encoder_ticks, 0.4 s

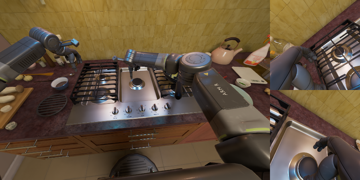R joints 90 8 -104 58 59 -65 78, 658 -51 92, 3 -1 -100, 96 -28 3, 77, tips 15 1 125, 24 93 126, 6 93 125, -10 41 66, -21 39 60. L joints 88 45 -76 75 67 -70 31, 630 299 205, -1 0 -100, -100 0 1, 70, tips 15 -4 125, 24 -89 125, 6 -89 125, -10 -40 66, -21 -39 59. Torso joints 377. Base. Head -6 48. Camera 73 -7 557, 66 -7 -75, -10 -99 0
3077,2137,860,2709,2721,1304,2939,77,15,1,125,24,93,126,6,93,125,-10,41,66,-21,39,60,3045,2562,1186,2906,2807,1256,2400,70,15,-4,125,24,-89,125,6,-89,125,-10,-40,66,-21,-39,59,377,0,0,2048,1980,2594

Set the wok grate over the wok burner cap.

3084,2070,912,2665,2765,1331,2785,57,15,17,124,24,85,125,6,84,124,-10,41,63,-20,40,58,3005,2519,1185,2807,2797,1320,2352,68,15,-5,125,24,-88,125,6,-88,125,-10,-40,67,-21,-39,60,377,0,0,2048,1980,2594
